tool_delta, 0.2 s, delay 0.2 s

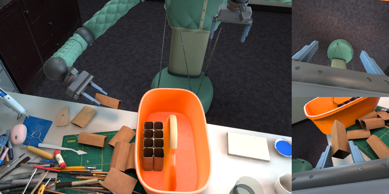R -180 680 616, 82 46 -34, -39 0 -92, 44. L 324 510 795, 0 100 0, -98 0 20, 110. Camera 797, 0 74 68, 100 0 0

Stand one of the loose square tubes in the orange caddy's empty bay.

R511501503500499500498 L500500500500500500500
